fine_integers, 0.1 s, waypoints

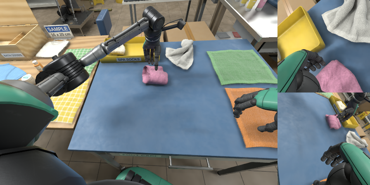R 428 -149 907, -1 0 -100, 34 94 -1, 47, tips 15 16 125, 21 78 125, 4 78 126, -12 78 122, -28 80 109. L 597 222 860, -33 -19 -92, -81 -45 38, 69, tips 15 -5 125, 21 -88 125, 4 -89 125, -13 -89 121, -27 -89 109. Base. Head 29 45. Camera 149 39 1271, 51 34 -79, 47 -88 -7
42804,-14854,90691,-5479,-30886,85,4710,1534,1556,12466,2096,7766,12530,372,7766,12554,-1234,7812,12157,-2759,8048,10918,59706,22229,85970,24081,-14078,-2760,6862,1472,-486,12468,2109,-8835,12513,368,-8859,12502,-1259,-8873,12138,-2673,-8864,10931,0,0,0,4981,7811

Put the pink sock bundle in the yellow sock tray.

42879,-14872,90635,-5431,-30896,93,4757,1523,1468,12418,2083,7813,12505,375,7771,12550,-1222,7751,12142,-2759,8022,10944,59770,22252,88562,25668,-14249,-1526,6844,1486,-459,12455,2119,-8875,12568,379,-8784,12527,-1254,-8880,12133,-2728,-9106,10842,2,-14,-1,4860,7767
